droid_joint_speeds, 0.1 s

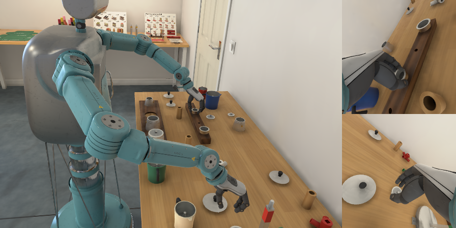R joints 67 68 -82 77 62 -37 36, 547 -499 882, 0 1 -100, 98 -21 0, 34, tips 15 22 125, 21 71 125, 4 71 125. L joints 84 38 -108 73 81 -26 10, 599 206 857, 0 0 -100, -84 54 0, 28, tips 15 -23 124, 21 -66 125, 4 -65 125. Torso joints 340. Base. Camera 242 -1055 1532, 15 87 -48, 99 -14 5

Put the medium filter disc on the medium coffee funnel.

[0.26, -0.48, -0.47, -1.06, 0.15, 0.19, 0.20, 0.65, 0.000, 0.000, 0.000, 0.000, 0.000, 0.000, 0.000, 0.000, 0.000, 0.03, 0.02, 0.00, 0.04, -0.02, -0.02, 0.03, 0.86, 0.000, 0.000, 0.000, 0.000, 0.000, 0.000, 0.000, 0.000, 0.000, -0.010, 0.000, 0.000, 0.00]
